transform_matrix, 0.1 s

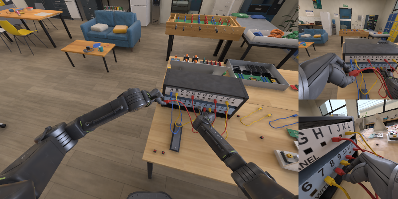R 599 -379 86, 79 -3 -61, -5 -100 0, 0, tips 12 30 106, 13 47 106, 6 36 63, -8 34 55, -18 33 50. L 507 -72 309, 2 -67 -74, -100 -3 0, 3, tips 14 -27 104, 14 -49 105, 6 -38 53, -8 -35 47, -18 -35 43. Base. Head 0 48. Camera 132 -1 742, 67 0 -75, 0 -100 0
right matrix: 0.611 -0.046 0.790 0.599 -0.031 -0.999 -0.035 -0.379 0.791 -0.003 -0.612 0.086; gripper: 0.000; thumb: 0.012 0.030 0.106; index: 0.013 0.047 0.106; middle: 0.006 0.036 0.063; ring: -0.008 0.034 0.055; little: -0.018 0.033 0.050
left matrix: 0.025 -0.999 0.021 0.507 -0.743 -0.033 -0.668 -0.072 0.669 0.001 -0.744 0.309; gripper: 0.003; thumb: 0.014 -0.027 0.104; index: 0.014 -0.049 0.105; middle: 0.006 -0.038 0.053; ring: -0.008 -0.035 0.047; little: -0.018 -0.035 0.043
base: 0.000 0.000 0.000
head: -0.001 0.839

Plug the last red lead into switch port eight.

right matrix: 0.579 -0.064 0.813 0.603 -0.035 -0.998 -0.054 -0.380 0.815 0.003 -0.580 0.086; thumb: 0.014 0.045 0.100; index: 0.016 0.032 0.101; middle: 0.006 0.036 0.060; ring: -0.008 0.034 0.053; little: -0.018 0.033 0.048
left matrix: 0.025 -0.999 0.021 0.507 -0.743 -0.033 -0.668 -0.072 0.669 0.002 -0.744 0.309; gripper: 0.000; thumb: 0.015 -0.042 0.099; index: 0.016 -0.034 0.099; ring: -0.009 -0.035 0.047
